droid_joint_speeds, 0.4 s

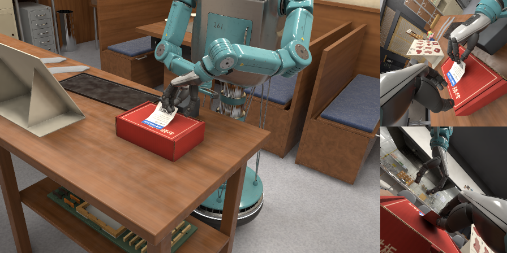R joints 32 5 -69 87 -62 -73 87, 536 11 111, 79 -7 -61, 61 -5 79, 0, tips 15 39 123, 21 49 125, 5 52 126. L joints 65 21 -47 67 75 -71 -59, 605 103 152, 22 0 -98, -12 99 -3, 36, tips 15 -22 124, 21 -72 125, 4 -73 125. Torso joints 332. Base. Camera 1403 637 630, -75 -46 -48, -55 83 6

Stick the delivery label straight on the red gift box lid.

[-0.02, -0.15, 0.02, -0.18, -0.09, -0.15, 0.04, 1.00, 0.000, 0.000, 0.000, 0.000, 0.000, 0.000, 0.000, 0.000, 0.000, 0.00, -0.07, -0.02, -0.06, -0.05, 0.06, 0.02, 0.63, 0.000, 0.000, 0.000, 0.000, 0.000, 0.000, 0.000, 0.000, 0.000, 0.000, 0.000, 0.000, 0.000]
